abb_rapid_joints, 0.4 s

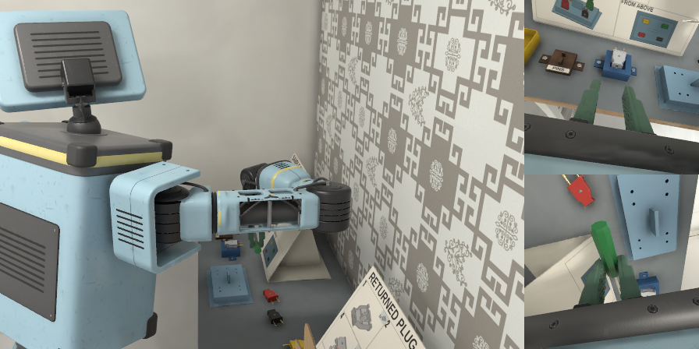R joints 100 50 -96 118 -99 77 29, 415 -200 135, 9 8 -99, -64 77 0, 17. L joints 17 9 -15 120 -142 70 -27, 453 70 95, 55 -65 -52, -77 -64 -1, 30. Torso joints 500. Base. Camera -632 -897 812, 79 51 -35, 55 -84 1
T_ROB_R: MoveAbsJ [99.5,50.2,-96.3,118.3,-98.7,77.5,29.1], vmax, fine, tool0;
T_ROB_R: g_MoveTo 17.3;
T_ROB_L: MoveAbsJ [17.0,8.7,-14.6,119.9,-141.6,69.6,-27.2], vmax, fine, tool0;
T_ROB_L: g_MoveTo 30.3;
Set_torso [499.6];
Set_base [0.0,0.0,0.0];

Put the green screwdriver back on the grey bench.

T_ROB_R: MoveAbsJ [99.1,71.2,-98.7,129.7,-101.7,72.2,20.0], vmax, fine, tool0;
T_ROB_R: g_MoveTo 0.0;
T_ROB_L: MoveAbsJ [17.1,8.7,-14.6,120.0,-141.8,69.7,-27.1], vmax, fine, tool0;
Set_base [0.0,-0.1,0.0];
